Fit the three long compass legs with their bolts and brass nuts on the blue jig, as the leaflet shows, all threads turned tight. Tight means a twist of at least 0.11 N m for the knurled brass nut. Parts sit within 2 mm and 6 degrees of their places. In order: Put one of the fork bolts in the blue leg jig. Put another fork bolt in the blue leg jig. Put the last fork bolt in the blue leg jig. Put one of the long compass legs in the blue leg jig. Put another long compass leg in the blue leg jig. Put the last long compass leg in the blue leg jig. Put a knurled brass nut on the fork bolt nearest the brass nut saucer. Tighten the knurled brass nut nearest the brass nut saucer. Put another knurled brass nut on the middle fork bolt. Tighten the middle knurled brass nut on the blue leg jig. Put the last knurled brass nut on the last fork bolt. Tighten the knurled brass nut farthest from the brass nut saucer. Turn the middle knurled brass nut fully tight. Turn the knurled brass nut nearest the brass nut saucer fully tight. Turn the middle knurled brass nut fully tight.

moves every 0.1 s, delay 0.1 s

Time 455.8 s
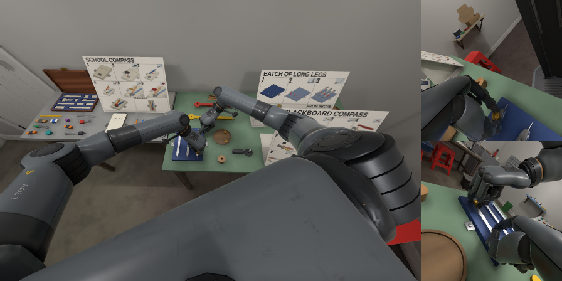C561 R496667358487599492416485448000t535577594i530610620m506540565r487538559e572593313 L486663324500600500408500540004t516468624i525440625m506455563r487458557e415576275 E476561

Ri501495502 Lt501506500i501494500m500501505r500501505
Ri501496501 Lt500504500i500496500m500500506r500501505
Ri501496501 Lm500500506r500501506
Ri501496501 L500500501500499500500m500500506r500501505
Ri501496501 L500500501500492500500i500501500m500501505r500500504
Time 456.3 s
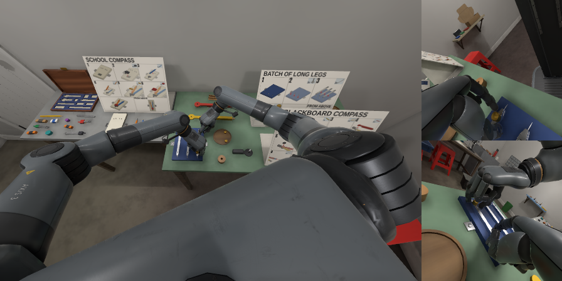C561 R496667358487599492416485448000t535577594i530610621m506540565r487538559e572593313 L486663324500600500408500540012t516473624i525434625m506455569r487459562e415576275 E476561

Ri501496501 L499500501500483500500t501499500e486495494
Ri501495502 L498500500500474500500
Ri501495502 L497500501500466501500m500500501r500500501
Ri501495502 L497500500501464500500
Ri501495502 L498500500501465500500
